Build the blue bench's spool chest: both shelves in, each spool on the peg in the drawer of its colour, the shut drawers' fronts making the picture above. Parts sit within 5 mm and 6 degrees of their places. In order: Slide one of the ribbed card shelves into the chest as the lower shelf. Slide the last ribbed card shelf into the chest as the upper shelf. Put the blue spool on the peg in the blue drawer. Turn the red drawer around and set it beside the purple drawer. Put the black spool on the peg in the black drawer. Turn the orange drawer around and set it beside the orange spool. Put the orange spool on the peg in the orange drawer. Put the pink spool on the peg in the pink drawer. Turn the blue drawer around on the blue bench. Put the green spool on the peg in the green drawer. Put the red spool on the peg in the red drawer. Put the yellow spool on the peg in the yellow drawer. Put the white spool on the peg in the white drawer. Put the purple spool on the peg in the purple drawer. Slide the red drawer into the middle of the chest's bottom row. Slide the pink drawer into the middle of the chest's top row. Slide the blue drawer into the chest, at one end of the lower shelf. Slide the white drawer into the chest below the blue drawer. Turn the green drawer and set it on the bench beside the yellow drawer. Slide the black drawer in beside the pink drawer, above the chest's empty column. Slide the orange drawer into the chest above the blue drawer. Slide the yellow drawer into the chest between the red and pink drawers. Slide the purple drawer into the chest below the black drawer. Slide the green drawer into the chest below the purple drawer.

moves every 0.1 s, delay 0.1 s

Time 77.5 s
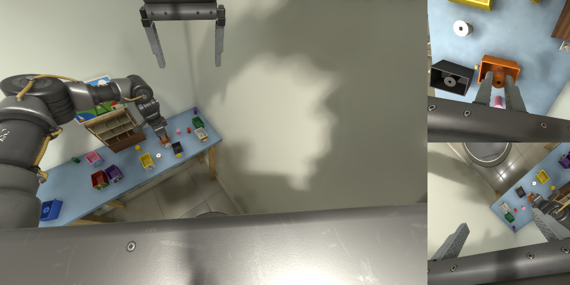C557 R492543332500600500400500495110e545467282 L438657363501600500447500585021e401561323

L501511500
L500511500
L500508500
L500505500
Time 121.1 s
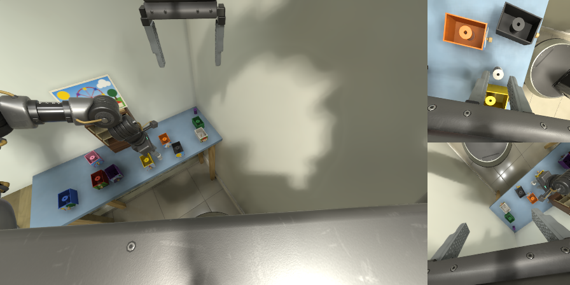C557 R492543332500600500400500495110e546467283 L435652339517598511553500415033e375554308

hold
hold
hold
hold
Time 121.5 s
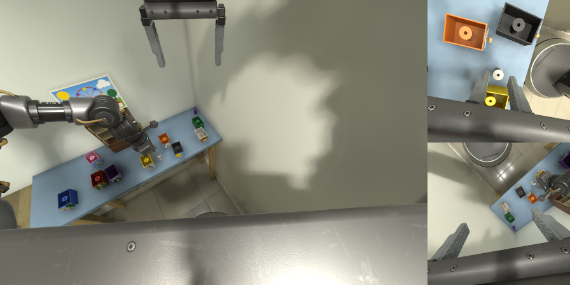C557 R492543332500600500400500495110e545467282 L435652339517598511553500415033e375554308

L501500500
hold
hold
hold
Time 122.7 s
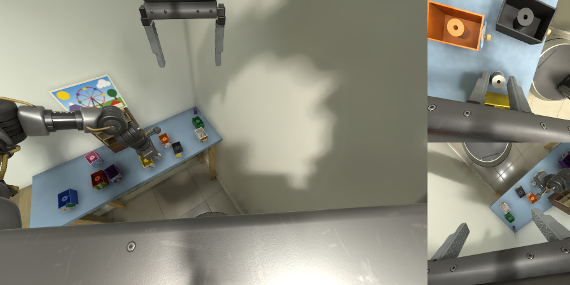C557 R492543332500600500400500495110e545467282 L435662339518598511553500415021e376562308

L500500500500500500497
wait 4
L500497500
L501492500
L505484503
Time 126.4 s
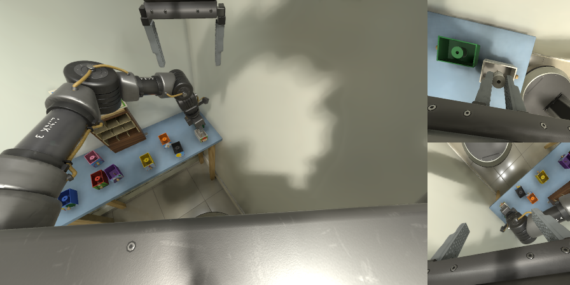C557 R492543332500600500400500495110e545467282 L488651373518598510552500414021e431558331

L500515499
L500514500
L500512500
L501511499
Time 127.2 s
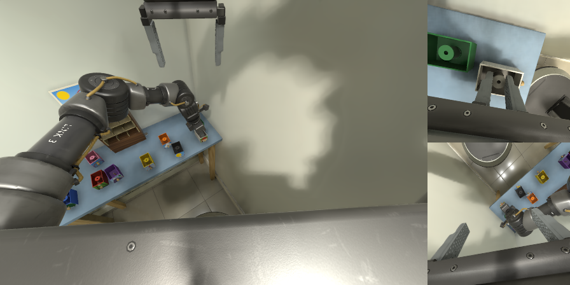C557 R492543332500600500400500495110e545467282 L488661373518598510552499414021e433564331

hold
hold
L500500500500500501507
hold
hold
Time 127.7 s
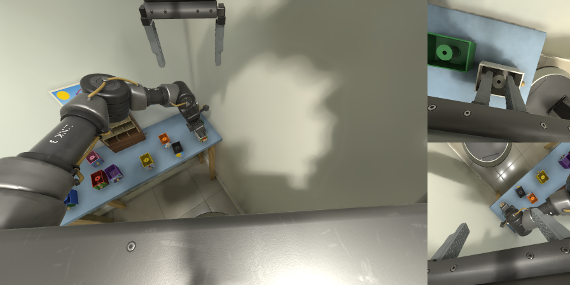C557 R492543332500600500400500495110e545467282 L488661373517598510552500414028e433565331

hold
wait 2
L500496500
L500491500
L500483500
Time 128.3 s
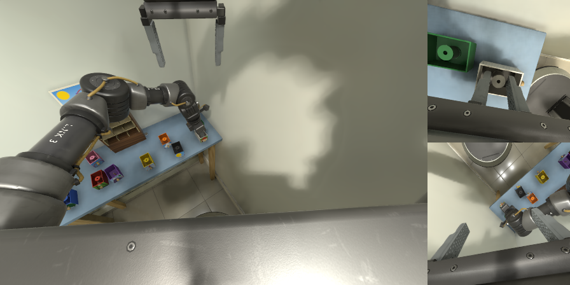C557 R492543332500600500400500495110e545467282 L488660373517598510552500414028e434564331

L500477500
L500473500
L501474499
L500480500
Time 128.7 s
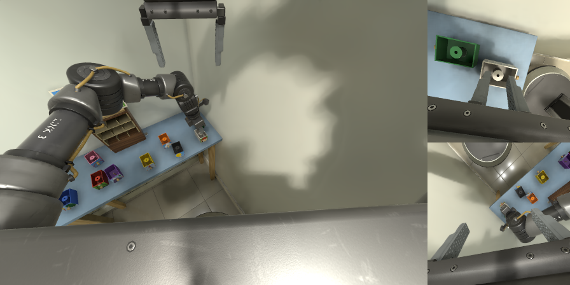C557 R492543332500600500400500495110e545467282 L488649373517598511552500414028e431556331

L500487500
L500494499
hold
hold
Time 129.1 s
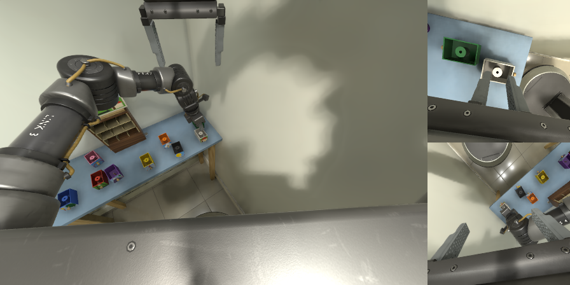C557 R492543332500600500400500495110e545467282 L488645373517598510552500414028e430554331

hold
R500505500e500505500 L500505500e500503500
R500513500e500513500 L500513500e500511500
R500519500e500519500 L500518500e500518500
R500518500e500519500 L500518501e500518500
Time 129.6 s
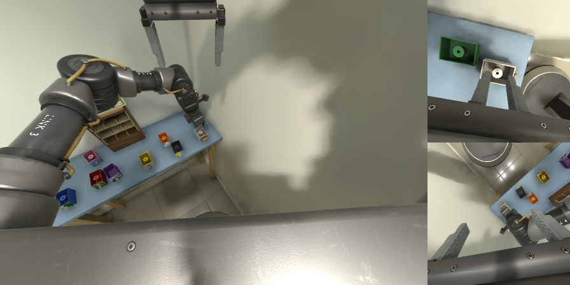C557 R492543332500600500400500495110e545467283 L488646373517598510552500414028e430554332

R500513500e500514499 L500513501e500513500
hold
hold
hold
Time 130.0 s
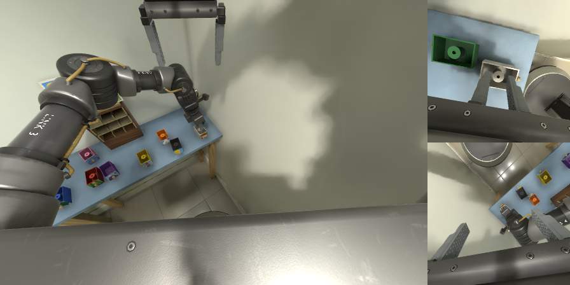C557 R492542332500600500400500496110e545467282 L488645373517598510552500414028e430553332

hold
L500501500
L500501502500499499500
L499500507501497498500
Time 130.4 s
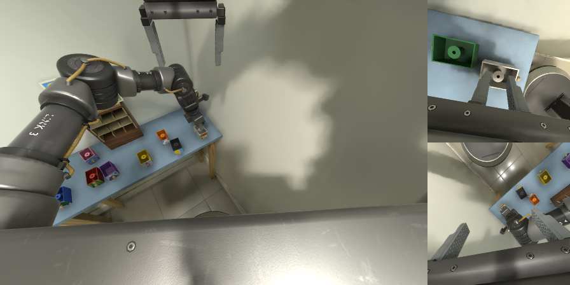C557 R492543332500600500400500495110e545467282 L488646373518598510552500415028e430554331

L497499515502493497500
L494498527504487495500
L491499539506481493503
L489499549508476492500
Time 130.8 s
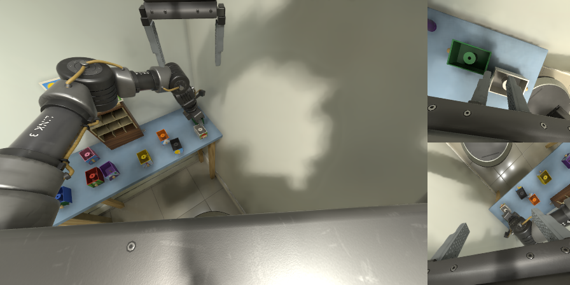C557 R492543332500600500400500495110e545467282 L485645384522596519567500425028e429556331

L488498555510474492505
L487497556511473493500
L487497555512474494500
L488497550511477495500
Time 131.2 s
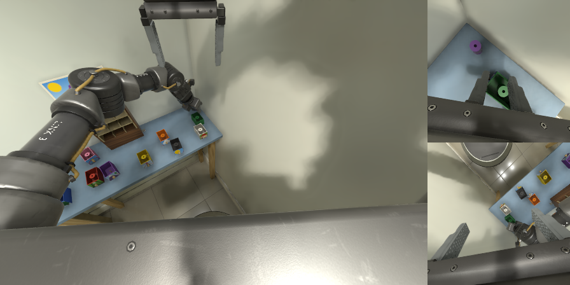C557 R492543332500600500400500495110e545467282 L481644405521590539588500452033e431561331

L489498541510480497500
L492499528507486498500
L496499517505492499500
L499499508503496500500
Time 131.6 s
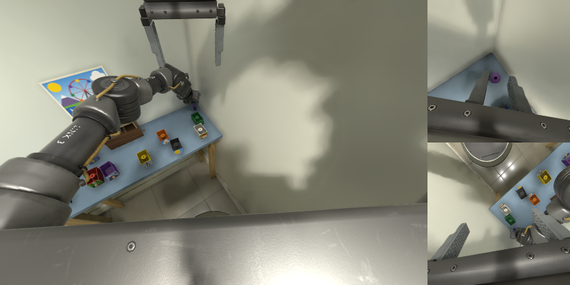C557 R492543332500600500400500495110e545467282 L476644420514584553597499476033e440566330

hold
L500500500500500500500
hold
hold
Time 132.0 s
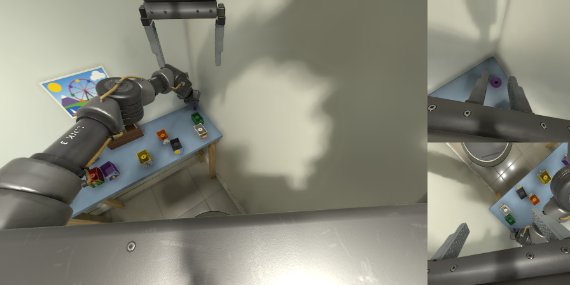C557 R492543332500600500400500495110e545467282 L476644422512583555598500478033e442567330

L500505499
L500511499
L501517500
L501521501
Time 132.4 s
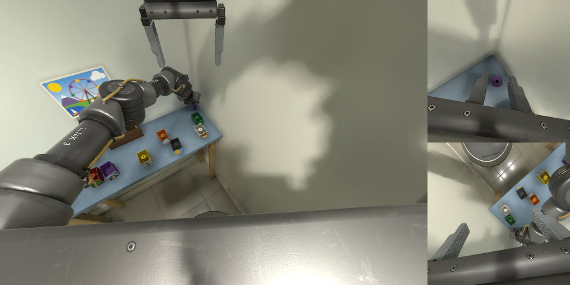C557 R492543332500600500400500495110e545467282 L476648422513583554598500478033e445570330

L501518500
L500511500501500500486
L500505500
L499503500500500500500
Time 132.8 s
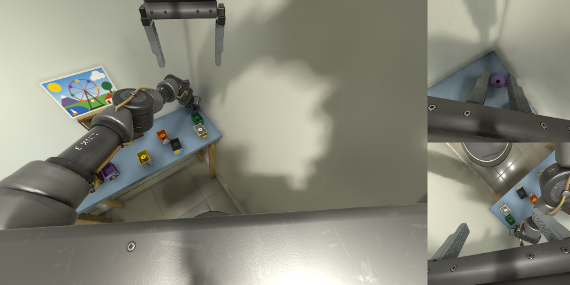C557 R492543332500600500400500495110e545467282 L476654421513583555597500478025e448574328

L500501500
hold
L500501500500500500497
hold
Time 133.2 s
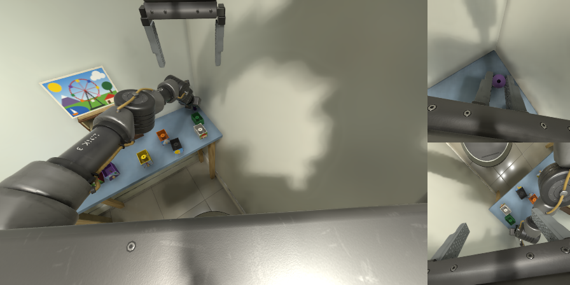C557 R492543332500600500400500495110e545467282 L476654422513583555597500478022e449574328

hold
hold
L500497500
L499494498
L494488494500501500500
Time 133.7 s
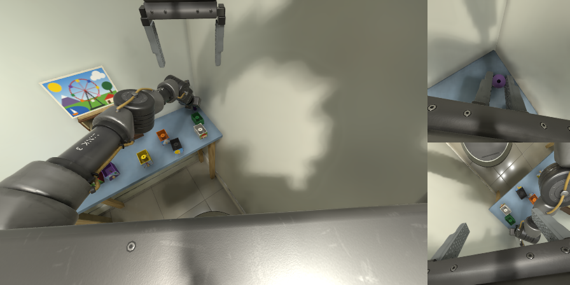C557 R492543332500600500400500495110e545467282 L477653421513583555597500478022e448574328

L488485487500502500500
L479486477500504500500
L473488469500505500500
L469491463499506500500
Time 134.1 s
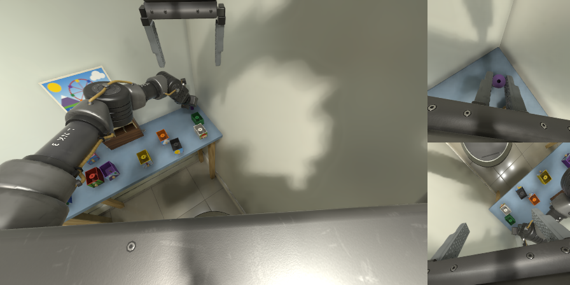C557 R492543332500600500400500495110e545467282 L470647414514582555597501474022e422567329

L468493461499507500500
L467495460499507499500
L466495460500506500500
L466495460500506500500
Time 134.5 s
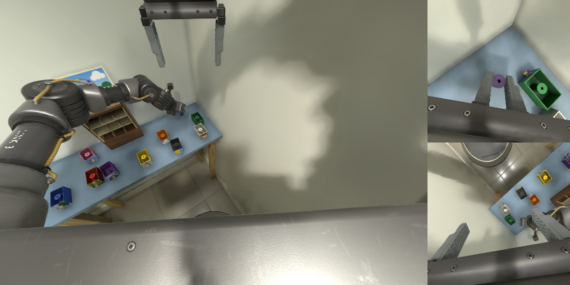C557 R492543332500600500400500495110e545467282 L458645400519583553594500466022e402564324

L466495460499507500500e453489473
L466495461499507500500
L467495460499507500500
L467495460500507500500
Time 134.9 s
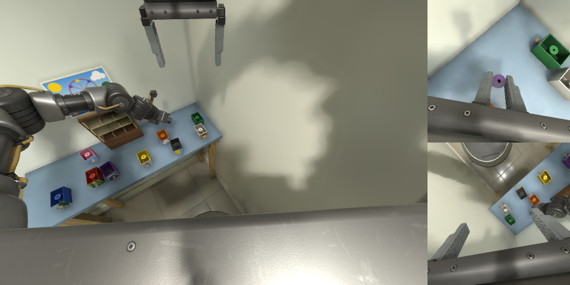C557 R492543332500600500400500495110e545467282 L443642383524583551591500458022e381560312

L467495461500506500500
L466495460499506500500
L466495460499507499500
L467495461500507499500
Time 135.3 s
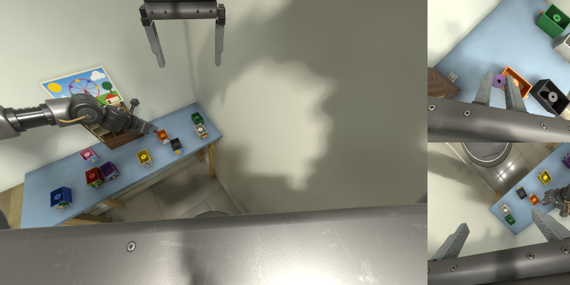C557 R492543332500600500400500495110e545467282 L426640364529583548585500448022e361557291

L467496461500506500500
L467498461499506500500
L467500461499507500500
L467502460500507500500
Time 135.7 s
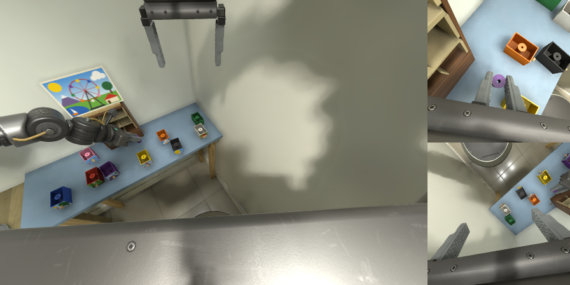C557 R492543332500600500400500495110e545467282 L412638347534583545580500440022e350556270

L467504460500506500500
L467505461500506500500
L467505462500506500500
L470504465500506500500
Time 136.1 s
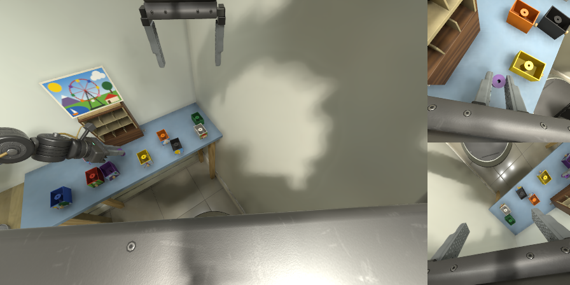C557 R492543332500600500400500495110e546467282 L397640330538583542574500433022e344555249

L475503469499505500500
L482502478499503500500
L489502488500502500500
L495501495
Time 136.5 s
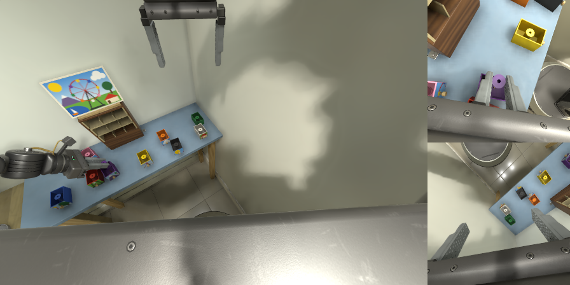C557 R492543332500600500400500495110e546467282 L388641319540583539570500429022e344554239

hold
hold
L501504500
L501508500
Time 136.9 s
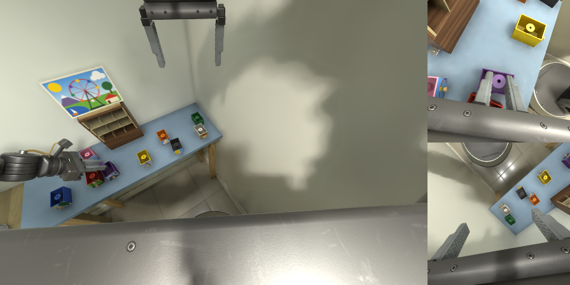C557 R492543332500600500400500495110e545467282 L387642318541583539569500428022e344553238

L501512500
L501515500
L501515500
L500512499
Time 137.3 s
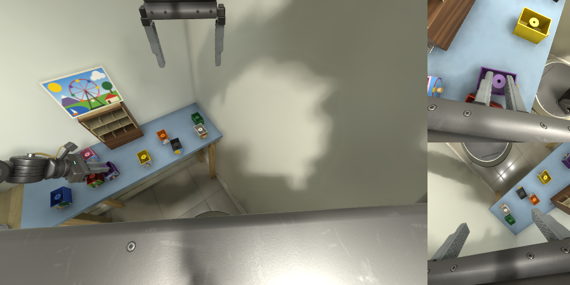C557 R492543332500600500400500495110e545467282 L387647318541583539569500428022e344554240

L500511499
L500510500
L500508500
L500505500
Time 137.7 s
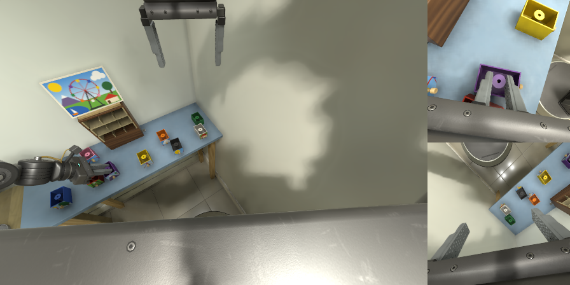C557 R492543332500600500400500495110e545467282 L387652317541583539569500428022e344556243

L500502500
hold
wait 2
L500501500500500500506
hold
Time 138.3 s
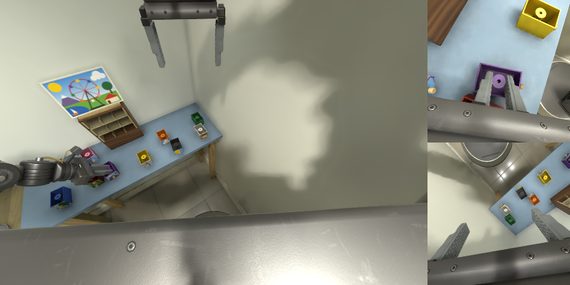C557 R492543332500600500400500495110e545467282 L387653318541583539569500428022e344556243

hold
hold
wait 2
L501496500
L501491500
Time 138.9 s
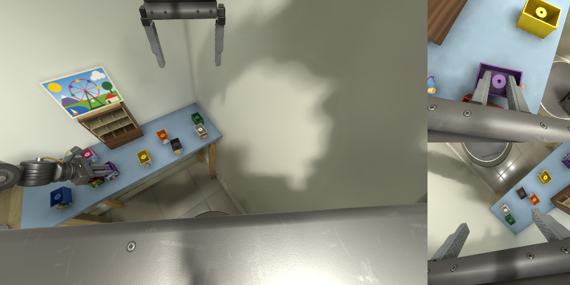C557 R492543332500600500400500495110e545467282 L387653317541583539569500428028e344556243

L500483500
L500478499500499500500
L500477497499495499500
L498480494499490498500
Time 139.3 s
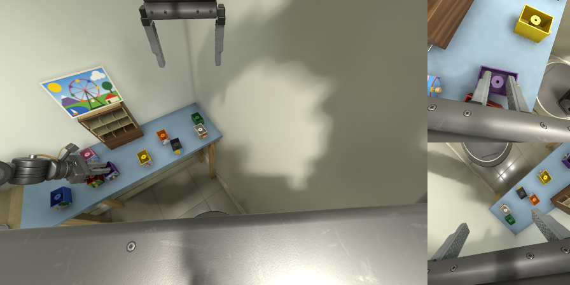C557 R492543332500600500400500495110e545467282 L387647317540583539570500428028e344554240

L497489490498483496500
Re499500500 L496496487498477495497e502500474
L495502485498474494500
L495503484500472493500
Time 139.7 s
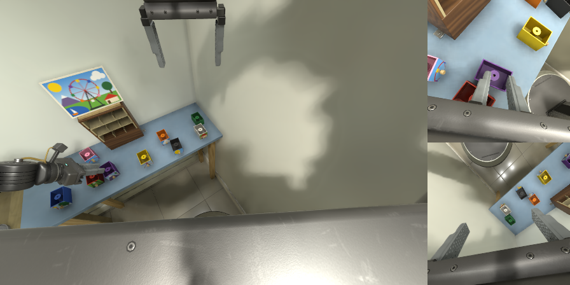C557 R492543332500600500400500495110e545467282 L385641313534582546585494447028e344553230

L494505483500471493500
L494504483500470493500
L494504483501471493500e504500478
L494504482502471493497e504499485
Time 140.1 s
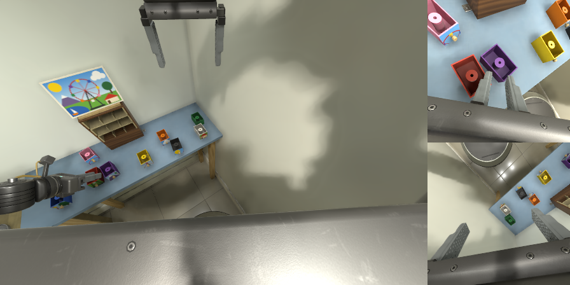C557 R492543332500600500400500495110e545467282 L383643307520579557598485487025e345552220

L494504483503471494500e501495496
L494505482503472495500e498492507
L494504485504474495500e497497515
L495503487504478496500e495503519
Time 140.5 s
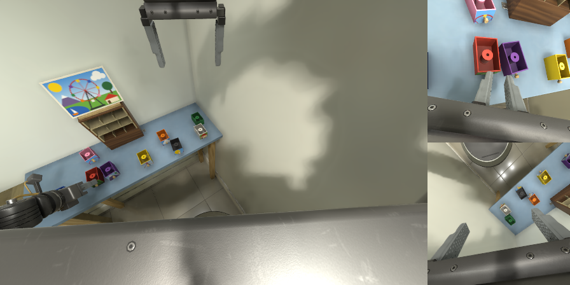C557 R492543332500600500400500495110e545467282 L380645299501576565592475529022e346550218

L495502491503484498500e497506517
L497501494502490499500e499505513
L498500498501495499500e498502507
hold
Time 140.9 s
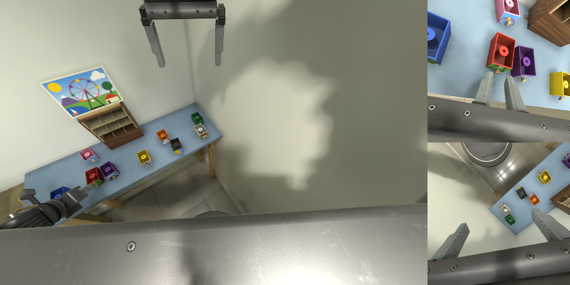C557 R492543332500600500400500495110e545467282 L378646294487574566581469550022e345552224

hold
hold
hold
hold
L501505503
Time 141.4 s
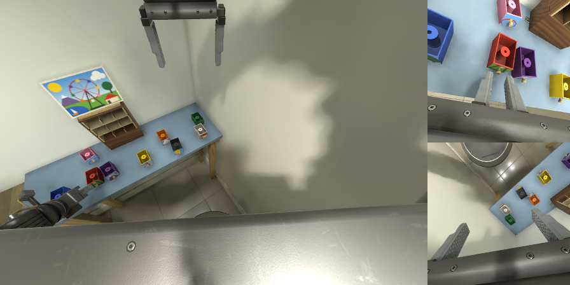C557 R492543332500600500400500495110e545467282 L378646294487574566580469551022e344552225

L501510506
L501516510
L501518512
L500516510
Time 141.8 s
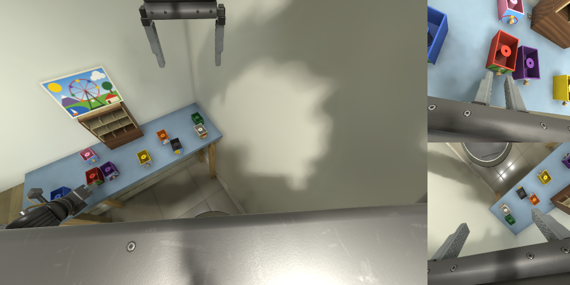C557 R492543332500600500400500495110e545467282 L378651297487574566580469551022e344555230

L500510506500500500485
L501505503
hold
L500500500
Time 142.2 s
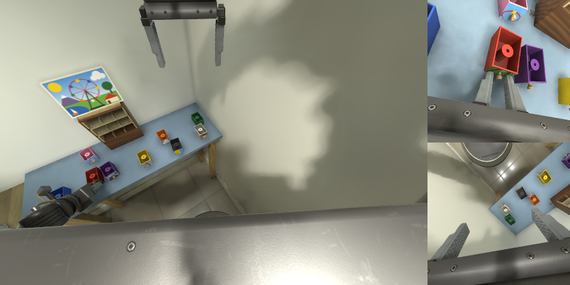C557 R492543332500600500400500495110e545467282 L378655300487574566580469551010e344559237

L500500500
hold
L500500500500500500497
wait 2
L500496500
L501491500
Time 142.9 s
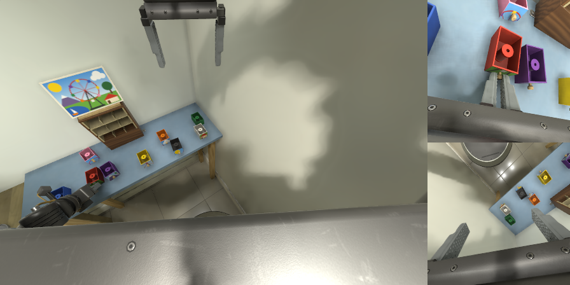C557 R492543332500600500400500495110e545467282 L378655300487574566580469551009e344559237

L501482500
L500473500e499481476
Re500499501 L501466502e501477474
L504464505
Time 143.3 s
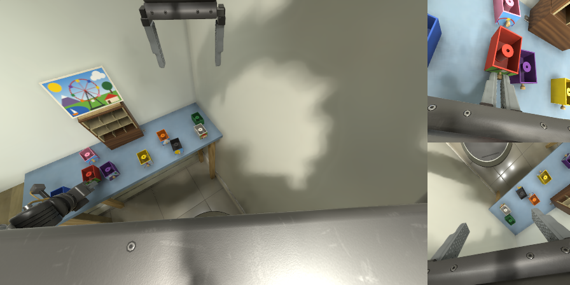C557 R492543332500600500400500495110e545467282 L378648300487574566580469551009e344554230

L511470514
L517480523
L524491533
L528500539
